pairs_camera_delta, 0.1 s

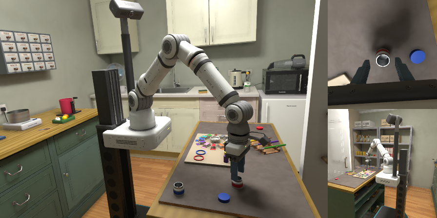R 263 228 748, 7 97 24, -64 23 -74, 54. Base. Camera 486, -7 -97 -24

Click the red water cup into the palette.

position x=+0 y=+2 z=+0
